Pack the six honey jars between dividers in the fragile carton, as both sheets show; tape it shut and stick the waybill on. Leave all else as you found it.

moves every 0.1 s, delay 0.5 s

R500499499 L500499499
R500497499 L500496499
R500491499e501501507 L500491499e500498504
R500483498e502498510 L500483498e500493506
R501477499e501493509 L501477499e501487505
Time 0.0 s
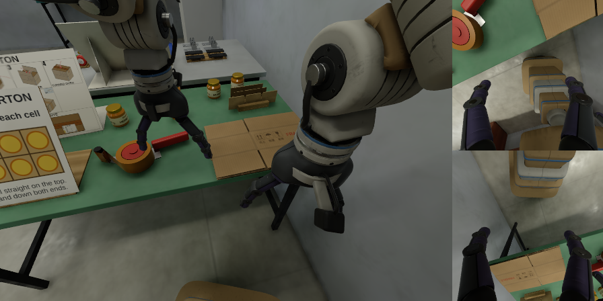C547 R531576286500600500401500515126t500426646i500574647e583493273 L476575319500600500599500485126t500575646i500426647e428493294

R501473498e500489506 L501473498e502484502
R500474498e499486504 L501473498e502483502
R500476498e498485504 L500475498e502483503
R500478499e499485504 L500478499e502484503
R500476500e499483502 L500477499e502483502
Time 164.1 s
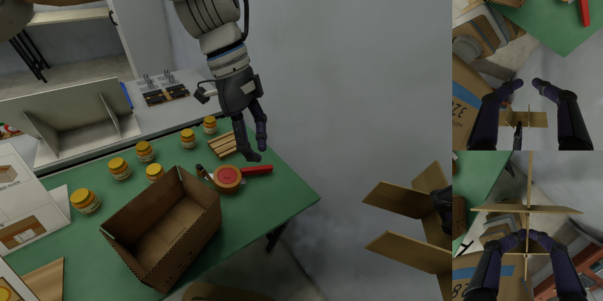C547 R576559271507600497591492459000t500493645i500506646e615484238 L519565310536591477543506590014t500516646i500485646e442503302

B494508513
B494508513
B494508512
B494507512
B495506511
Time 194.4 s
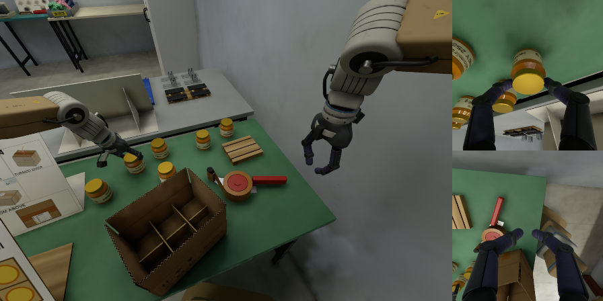C547 R561595325503600496540495408014t500484646i500515647e588509283 L410639369505594534401500514048t500534646i500469646e393547298

L524440484e501472498
L525443482e504471499
L527443480500498500500e507470500
L530446479499495500500e513464501
L533448477499493500500e520456501
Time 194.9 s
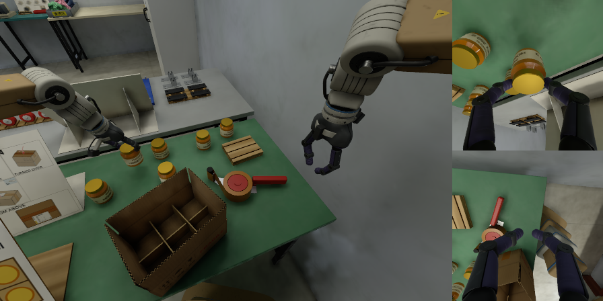C547 R561595325503600496540495408014t500484646i500515647e588509283 L415620366507594534402500519048t500534646i500469646e389539295

L536454475499491501500e525453499
L539459473499489500500e530453498
L542468471499489500500e534458499
L544477469499490500500e537463499
L546489466499493500500e537474501
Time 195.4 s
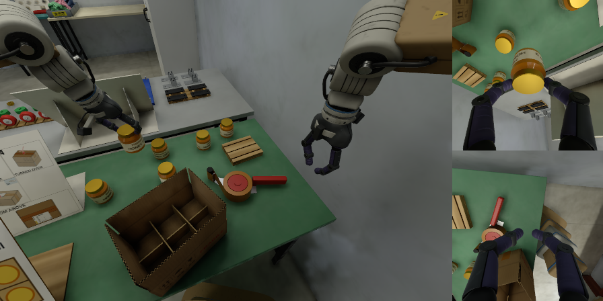C547 R561595325503600496540495408014t500484646i500515647e588509283 L428593358505594535401500515048t500534646i500469646e389524293

L548497463499496500500e537483505
L547505461e536490508
L545511458499501500500e537493509
L541517456499504500500e536497508
L536519456499506500500e535500508
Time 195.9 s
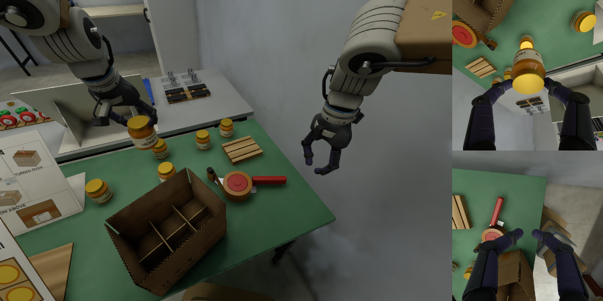C547 R561595325503600496540495408014t500484646i500515647e588509283 L448577344499594535400500497048t500534646i500469646e403502292

L522512470e523501505
L508504487e508501503
L501500497e500501501
hold
L500497499
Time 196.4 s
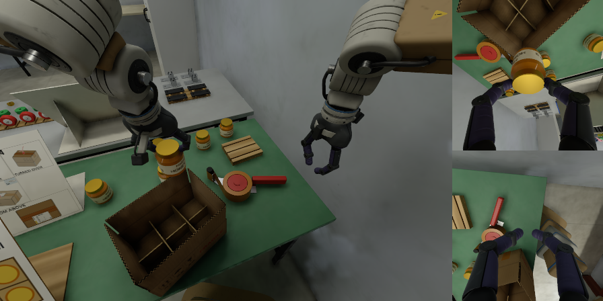C547 R561595325503600496540495408014t500484646i500515647e587509283 L471583324499594535400499499048t500534646i500469646e422495295

L501501498
L501520498
L500541499
L499553499
L499552499
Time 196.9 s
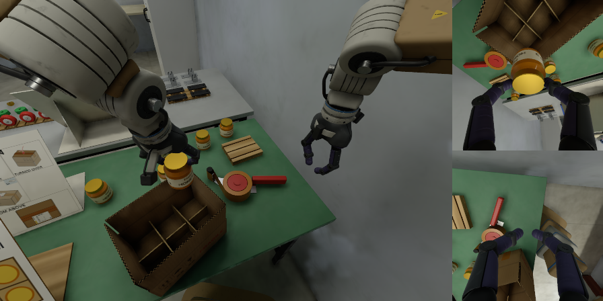C547 R561595325503600496540495408014t500484646i500515647e587509283 L475585319500594534400499501048t500534646i500469646e428495296

L500549500e514537519
L501546501e512538516
L501538500e508532512
L500532499e507526508
L500533499
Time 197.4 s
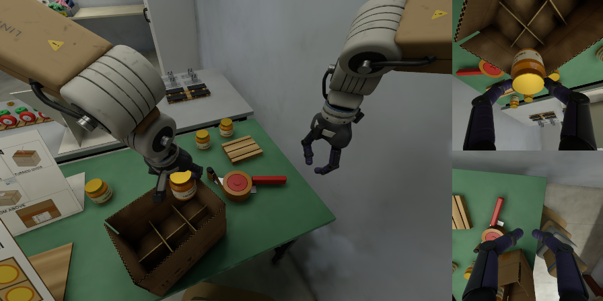C547 R561595325503600496540495408014t500484646i500515647e587509283 L475603319499594534400499501048t500534646i500469646e432504303

L499535498
L499529498
L499521499t500481495i500528491
L500509499t500493499i500510498
Lt500501500i500499500
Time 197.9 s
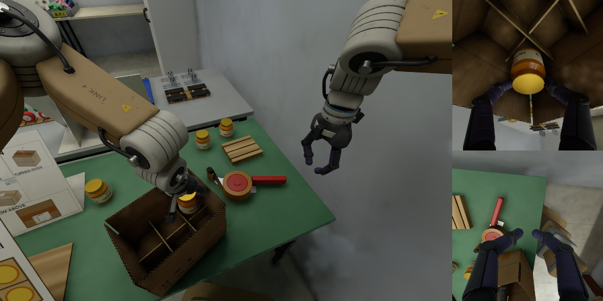C547 R561595325503600496540495408014t500484646i500515647e587509283 L475625320499594534400499501048t500534646i500469646e438522310

Lt500503500i500497500
Lt500504500i500496500
hold
Lt500502500
Lt500499500i500497500
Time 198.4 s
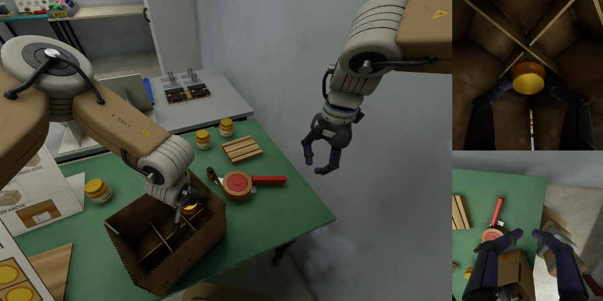C547 R561595325503600496540495408014t500484646i500515647e587509283 L475637320500594534400499501050t500535646i500468646e440534312

Lt500499500
hold
Li500498500
hold
Li500498500
hold
Li500498500
L500500499i500497500
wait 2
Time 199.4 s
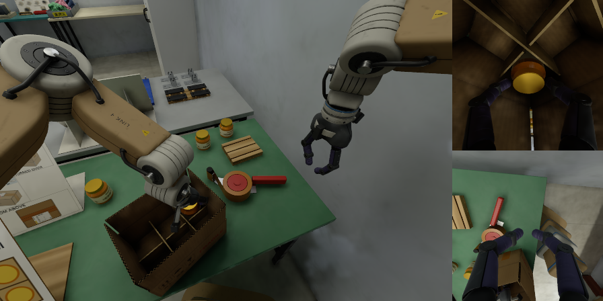C547 R561595325503600496540495408014t500484646i500515647e587509283 L475637320500594534400499501058t500538646i500463646e440534312

hold
L500484499
L500468498
L500450496e493458492
L499439493500500500500e489448487
L498434492i500501500e485447482
L494434495500499500500t500507500i500495500e478451479
L478448509499492499500i500494500e461467481
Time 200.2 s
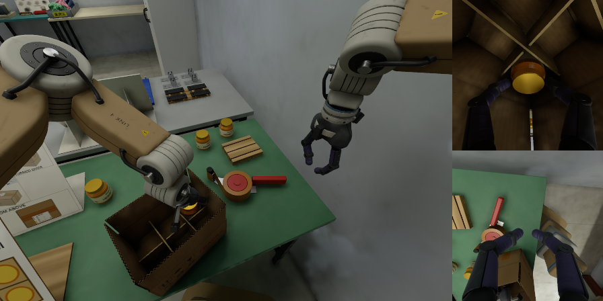C547 R561595325503600496540495408014t500484646i500515647e587509283 L475635320500594534400499501060t500538646i500462646e440532312

L459465523497484498500e446485484
L445482527495482497500e440499485
L439493522495483498500i500499500e443508486
L439507514496485500500
L441521509496487502500
